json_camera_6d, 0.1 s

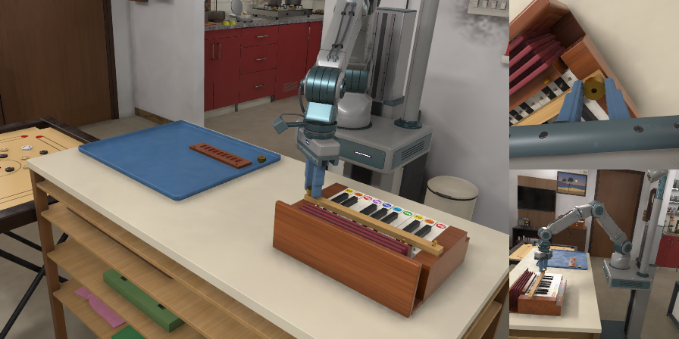R 126 40 1028, -5 92 39, -30 -38 87, 26. Base. Camera 551, 4 -92 -39
{"arm": {"position": [0.126, 0.040, 1.028], "rotation": [-0.954, 0.069, -0.292, -0.295, -0.384, 0.875], "gripper": 0.026}, "base": [0.000, 0.000, 0.000]}

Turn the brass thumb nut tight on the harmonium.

{"arm": {"position": [0.126, 0.038, 1.027], "rotation": [-0.993, -0.088, 0.079, 0.106, -0.376, 0.921], "gripper": 0.023}, "base": [0.000, 0.000, 0.000]}
